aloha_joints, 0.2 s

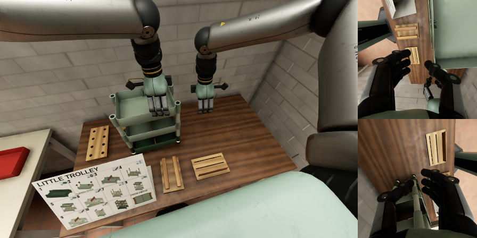R joints 120 34 -132 99 -68 25 -20, 525 -260 340, -12 -5 -99, -97 20 10, 15, tips 0 -16 143, 23 16 146, 0 16 146, -23 16 146. L joints 120 1 -111 85 -69 39 -20, 492 -61 434, -14 -6 -99, 96 -27 -12, 30, tips 0 25 145, 23 -22 146, 0 -23 146, -23 -23 147. Torso joints 811. Base. Camera 128 -23 831, 59 -17 -79, -28 -96 0
[2.089, 0.019, -1.933, 1.487, -1.202, 0.686, -0.344, 0.24, 0.000, 0.025, 0.145, 0.023, -0.022, 0.146, 0.000, -0.023, 0.146, -0.023, -0.023, 0.147, 2.090, 0.588, -2.304, 1.728, -1.191, 0.431, -0.342, 0.12, 0.000, -0.016, 0.143, 0.023, 0.016, 0.146, 0.000, 0.016, 0.146, -0.023, 0.016, 0.146, 0.811, 0.000, 0.000, 0.000]

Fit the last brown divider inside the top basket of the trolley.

[2.089, 0.019, -1.933, 1.487, -1.202, 0.686, -0.344, 0.24, 0.000, 0.025, 0.145, 0.023, -0.023, 0.146, 0.000, -0.023, 0.146, -0.023, -0.023, 0.147, 2.019, 0.694, -2.265, 1.845, -1.189, 0.302, -0.336, 0.16, 0.000, -0.020, 0.145, 0.023, 0.018, 0.146, 0.000, 0.018, 0.147, -0.023, 0.018, 0.147, 0.811, 0.000, 0.000, 0.000]
